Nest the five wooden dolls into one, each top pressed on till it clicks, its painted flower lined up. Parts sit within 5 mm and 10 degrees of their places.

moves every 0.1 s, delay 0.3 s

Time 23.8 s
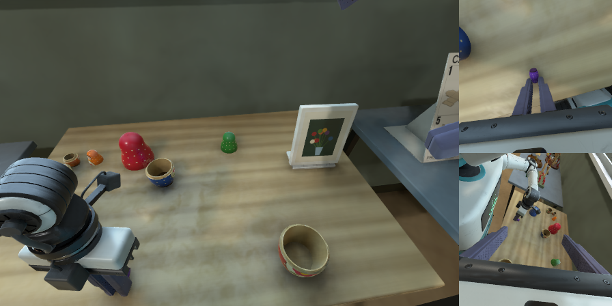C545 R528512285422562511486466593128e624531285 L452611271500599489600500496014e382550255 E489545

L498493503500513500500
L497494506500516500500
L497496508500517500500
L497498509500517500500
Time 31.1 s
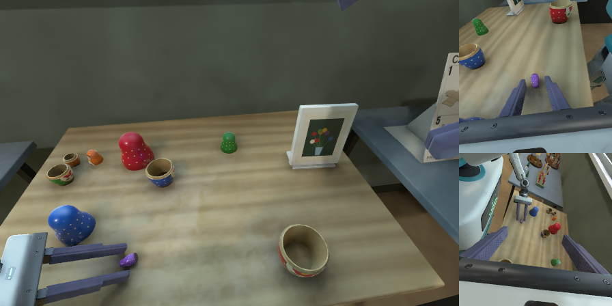C545 R528512285422562511486466593128e624531285 L451610283574557535543500410044e369538200 E489545

hold
hold
L500500500
hold
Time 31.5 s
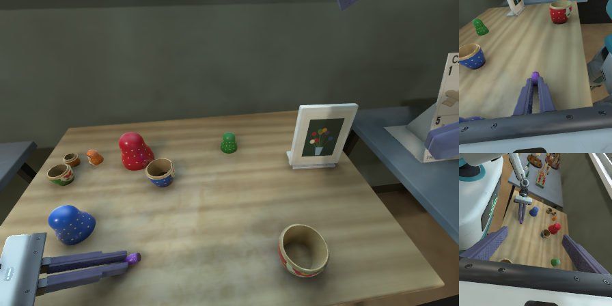C545 R528512285422562511486466593128e624531285 L451610283574557535543500410013e369538200 E489545

hold
L500489500
L500479500
L500482500499499503500
L501492500497498505500
L501497500495497509500
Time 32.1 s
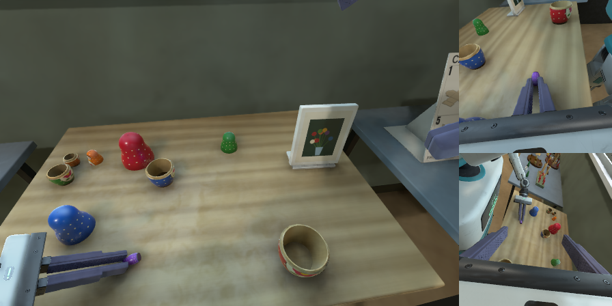C545 R528512285422562511486466593128e624531285 L451608282574557535543500410013e369537199 E489545

L501499500493496513500
L500499501492495516500
L499500501491494516500
L499500502491494515500
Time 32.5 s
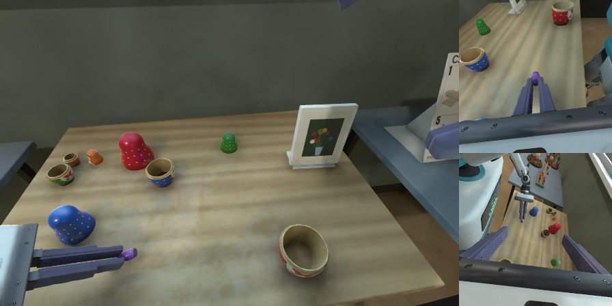C545 R528512285422562511486466593128e624531285 L452603282568565534545500411013e369536198 E489545

L499500501490494515500e499512542
L499500501490494515500
L499500501490494515500
L499500500490494515500
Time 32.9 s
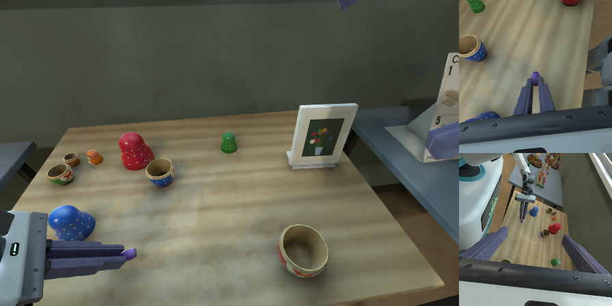C545 R528512285422562511486466593128e624531285 L451603283548583529552500415013e368541208 E489545

L499500500490494515500
L499500500489494515500
L499500499488495514500
L500500499488495514500
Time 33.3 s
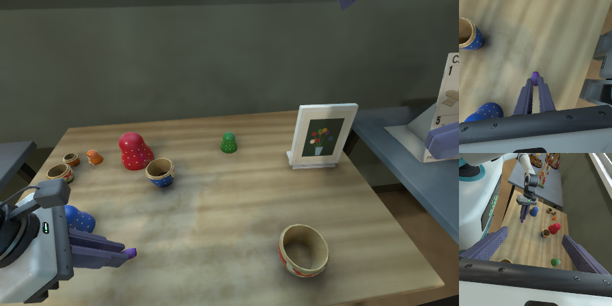C545 R528512285422562511486466593128e624531285 L451603283526595519559500420013e370544230 E489545

L500500499488495514500
L499500499488495513500
L499500500488495513500e524486532
L499500499488495513500e525476530
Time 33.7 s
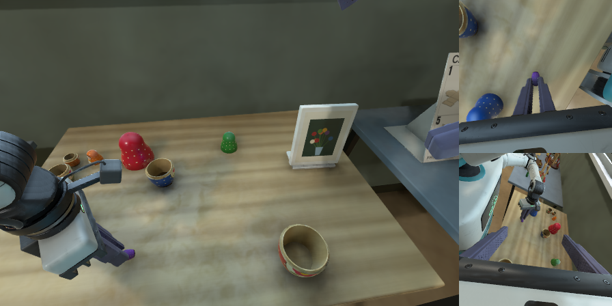C545 R528512285422562511486466593128e624531285 L451603283504600503566500425013e379545252 E489545

L500500499488494512500e526476527
L500501500487494511500e527479523
L499502500487495511500e527480521
L499502499487495511500e531479520
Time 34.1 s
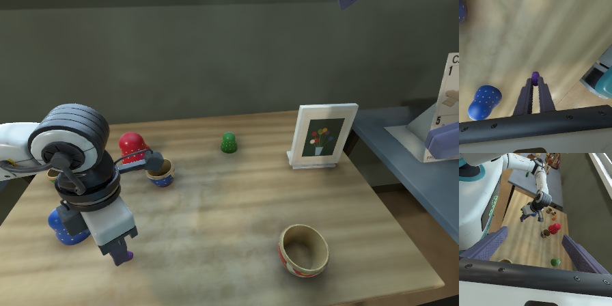C545 R528512285422562511486466593128e624531285 L451603283484597484572500430013e391539267 E489545

L499501499487495511500e531482518
L499501500487495511500e530491516
L499501500487495510500e528497514
L500501499490496507500e522498510
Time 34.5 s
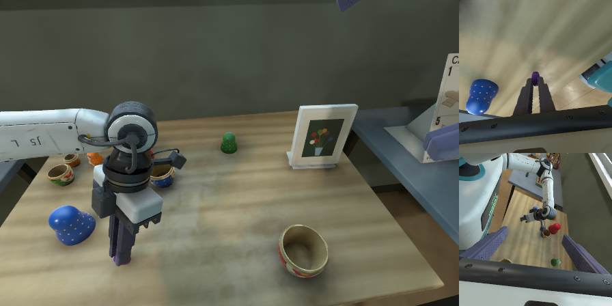C545 R528512285422562511486466593128e624531285 L450604282470588463578500437013e403530277 E489545

L500500499494498504500
L500500500498499502500e508498503
hold
L500500500500500500500
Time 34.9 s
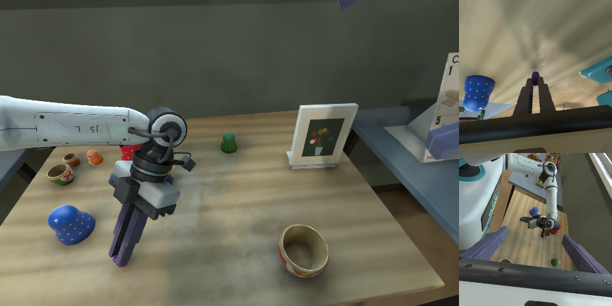C545 R528512285422562511486466593128e624531285 L450604282462574445582500443013e415528283 E489545

hold
hold
L499502499
L497504499500500501500e502495500
L497505499e505493501
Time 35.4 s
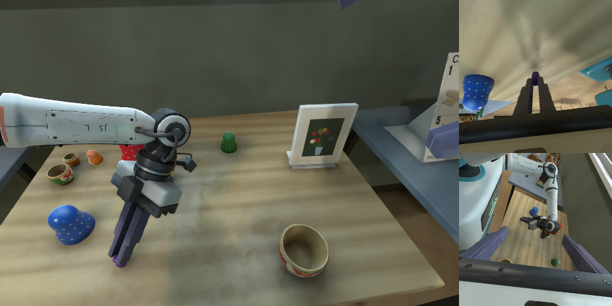C545 R528512285422562511486466593128e624531285 L450604282461572443583500444013e417527284 E489545

L499505500e504495501
L500505500
L500503500
L500503500
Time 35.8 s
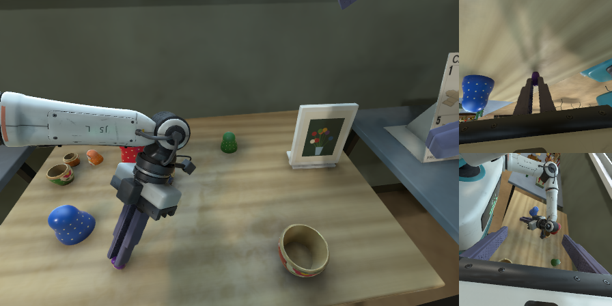C545 R528512285422562511486466593128e624531285 L449605282460572443583501444013e418526284 E489545

hold
hold
L500503500501500499530
hold
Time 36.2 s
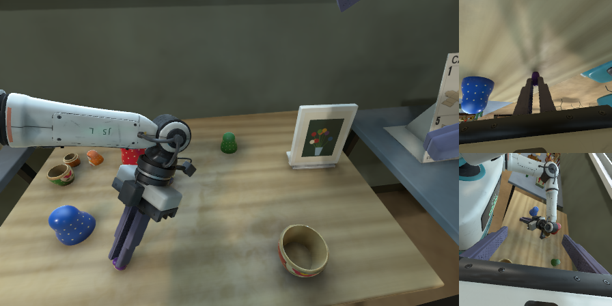C545 R528512285422562511486466593128e624531285 L449606282460571442583501444013e418526285 E489545

hold
hold
hold
hold
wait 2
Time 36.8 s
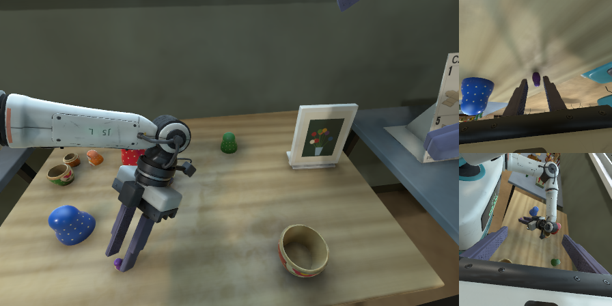C545 R528512285422562511486466593128e624531285 L449607282460572443583501444043e418526284 E489545

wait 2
L500494500
L500488500501502500500
L500488500504505497500
L501491499506508495500
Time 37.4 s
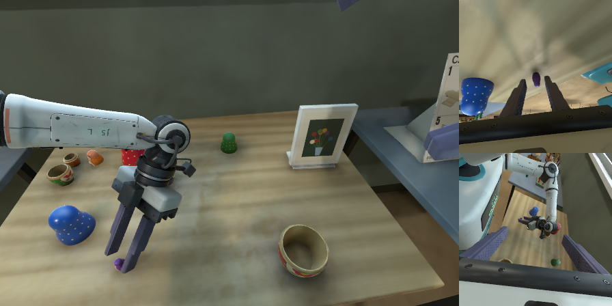C545 R528512285422562511486466593128e624531285 L449607282461572443583501444043e418526284 E489545

L500493499508511493500
L500493498509512492500
L499492497509512491500
L498493495508513490500
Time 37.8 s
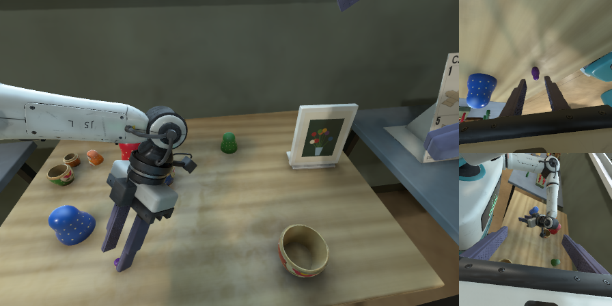C545 R528512285422562511486466593128e624531285 L449602282460578452577501436043e416521283 E489545

L497494494507513490500
L497495493507513490500
L496496493507513490500
L496497492506512489500
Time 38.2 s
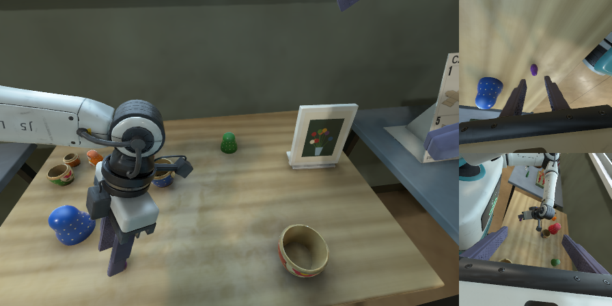C545 R528512285422562511486466593128e624531285 L449599280464589471563500422043e407515277 E489545

L495497492505512489500
L495498492505513489500
L495499491504513488500
L496499491504513488500
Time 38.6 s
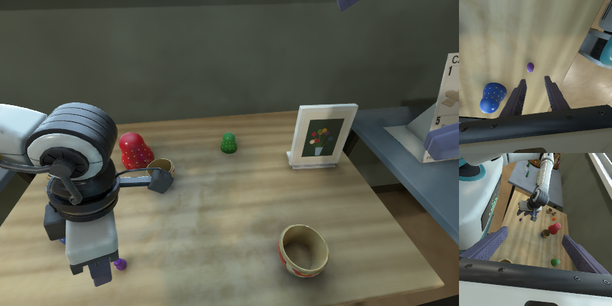C545 R528512285422562511486466593128e624531285 L447597277475596487547500412043e396513267 E489545

L496499492503513488500
L495500493502512488500
L496500493502512488500
L496500493502513488500
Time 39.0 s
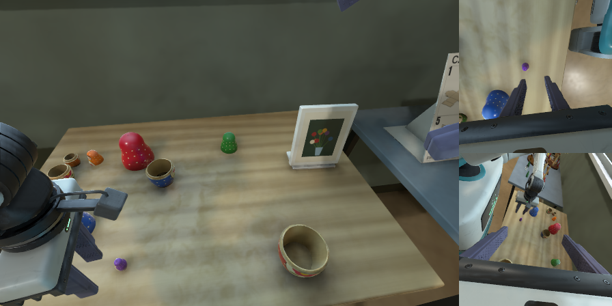C545 R528512285422562511486466593128e624531285 L445597273491600498528500404043e382517253 E489545

L496501494501513488500
L497502494500513487500
L497502495499513487500
L497502496499513488500
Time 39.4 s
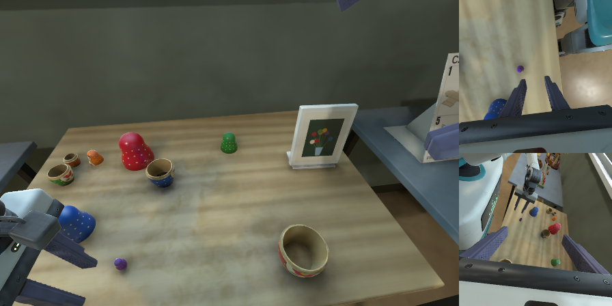C545 R528512285422562511486466593128e624531285 L443597270510600501509500400043e372524235 E489545

L498502497499513488500
L499502497499513487500
L498502498498513488500
L498502499497512489500
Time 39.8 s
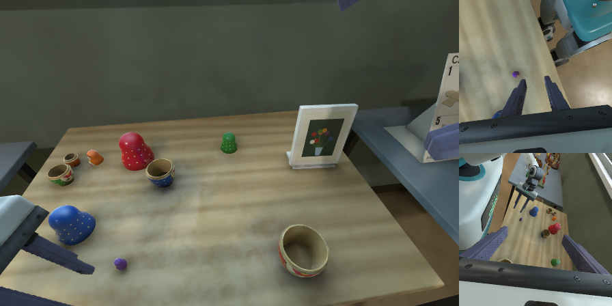C545 R528512285422562511486466593128e624531285 L442597268528596497489500401043e368531219 E489545

L500502499497510491500
L500502499498506495500
L500501499499503498500
L500500499
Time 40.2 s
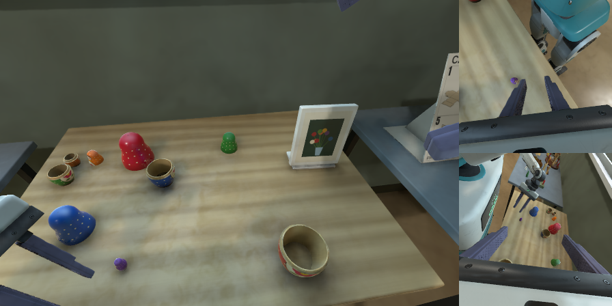C545 R528512285422562511486466593128e624531285 L441598267544589487471500404043e368534215 E489545

hold
hold
B500500495
B502500481
B504500463
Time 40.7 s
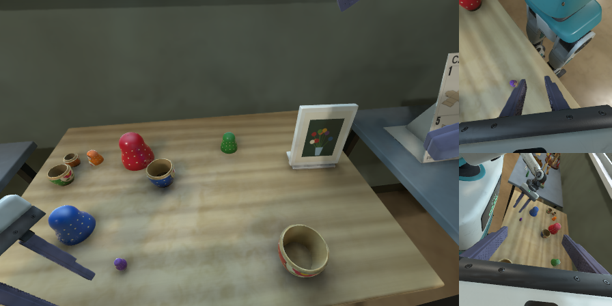C545 R528512285422562511486466593128e624531285 L441599267546587484467500406043e368534216 E489545

L501500502 B505500451
B505500449
R501500499 B504500458
B502500476
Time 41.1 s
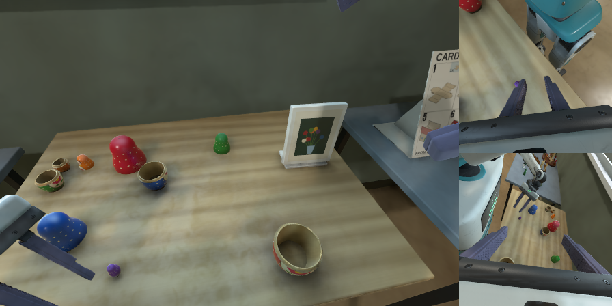C545 R528512285422562511486466593128e624531285 L441599267546587484467500406043e368534216 E489545

R499500500 L499500499
hold
hold
hold
